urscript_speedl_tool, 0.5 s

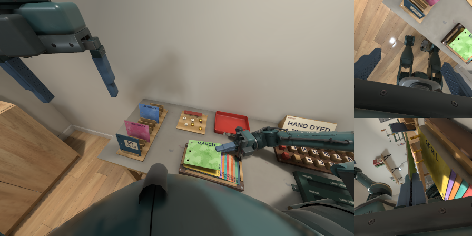R 165 425 230, -97 16 -17, 17 98 -5, 1. L -184 128 189, 0 100 0, 99 0 14, 110. Base. Head -8 47. Camera 528, 0 73 69, 100 0 0

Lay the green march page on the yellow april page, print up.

speedl(in_tool([0.001, 0.024, 0.008, -0.05, 0.02, 0.03]), a=5) # right
rq_move(255) # right
speedl(in_tool([0.000, 0.000, 0.000, 0.00, 0.00, 0.00]), a=5) # left
rq_move(0) # left
set_base([0.000, 0.000, 0.000])
set_head([0.00, 0.00])
